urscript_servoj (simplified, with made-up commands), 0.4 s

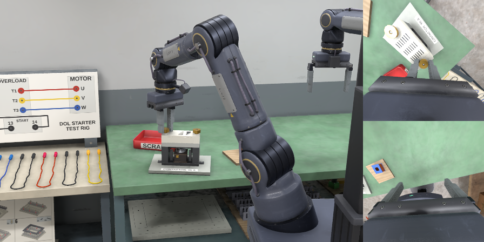R joints -40 25 -15 74 -12 91 27, 450 -76 238, 0 0 -100, 0 -100 0, 110. L joints 33 7 4 91 -19 72 -167, 368 463 128, 0 0 -100, -61 79 0, 25. Torso joints 437. Base. Camera -1059 454 577, 96 -3 -29, -3 -100 0
right: servoj([-0.7052, 0.4434, -0.2642, 1.2830, -0.2009, 1.5868, 0.4695])
right: rq_move(0)
left: servoj([0.5736, 0.1239, 0.0716, 1.5923, -0.3297, 1.2618, -2.9113])
left: rq_move(196)
set_torso([0.437])
set_base([0.000, 0.000, 0.0000])

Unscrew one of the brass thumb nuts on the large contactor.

left: servoj([0.5684, 0.1247, 0.0663, 1.5913, -0.3294, 1.2635, -2.8415])
left: rq_move(255)
